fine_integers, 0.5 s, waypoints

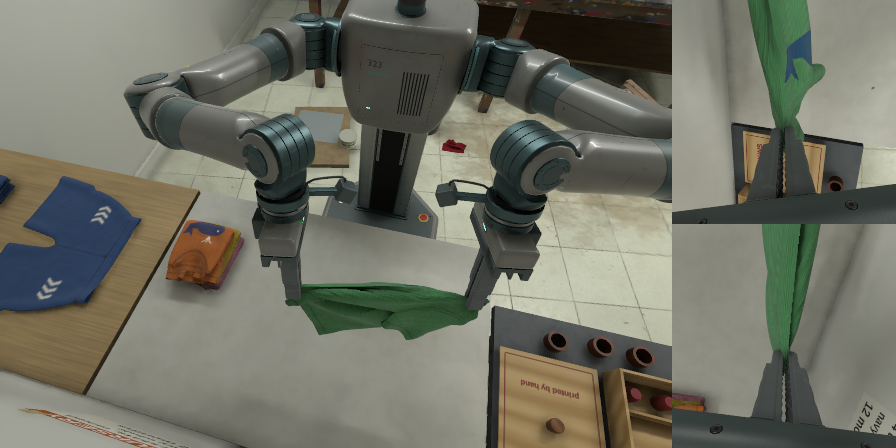R 694 -78 316, 32 6 -95, 93 18 33, 5. L 637 214 316, 32 6 -94, -93 -18 -33, 4. Base. Camera 882 56 875, -50 -15 -85, -25 97 -2
69378,-7818,31589,18501,22409,3738,468,63747,21427,31645,-22096,18315,-3145,396,0,0,0

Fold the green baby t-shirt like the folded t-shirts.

70384,-7539,31570,18185,22445,3995,0,64047,21849,31602,-22129,17907,-3213,0,0,-6,4
